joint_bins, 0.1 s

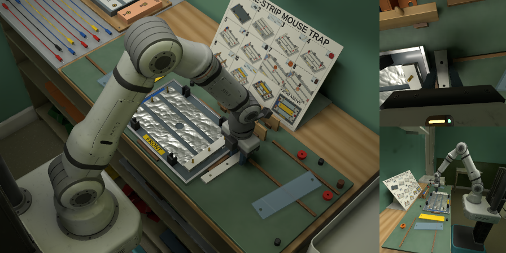R joints 15 28 119 0 33 -13, 502 -114 26, 0 0 -100, -3 -100 0, 30. Torso joints 486. Base. Camera -121 -663 1181, 39 49 -78, 77 -63 -1

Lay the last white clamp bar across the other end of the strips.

128 128 128 128 128 128 36 128 128 128 128
